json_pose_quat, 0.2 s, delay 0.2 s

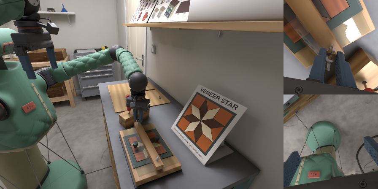R 429 -205 410, 0 0 -100, 0 -100 0, 110. L 754 -89 114, 0 0 -100, -91 42 0, 17. Camera 783 -668 553, -2 89 -45, 100 2 0
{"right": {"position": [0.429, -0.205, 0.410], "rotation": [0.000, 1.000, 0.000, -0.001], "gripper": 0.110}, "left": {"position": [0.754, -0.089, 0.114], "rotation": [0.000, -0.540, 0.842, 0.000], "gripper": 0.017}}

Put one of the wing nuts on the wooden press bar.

{"left": {"position": [0.755, -0.087, 0.109], "gripper": 0.000}}
